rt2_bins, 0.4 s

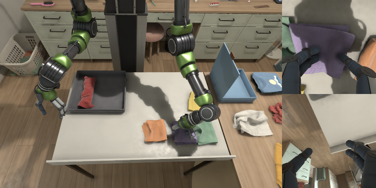R 465 -351 161, 42 0 -91, 20 98 9, 77, tips 0 -48 145, 12 46 146, -12 46 146. L 521 296 26, 0 0 -100, -1 -100 0, 43, tips 0 31 146, 12 -30 147, -12 -30 147. Base. Camera 828 35 868, -55 5 -83, 4 100 3

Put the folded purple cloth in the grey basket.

0 128 128 128 128 128 128 98 128 128 128 128 128 128 128 128 128 128 128 120 128 128 128 167 128 128 128 128 128 128 128 128 128 128 128 128
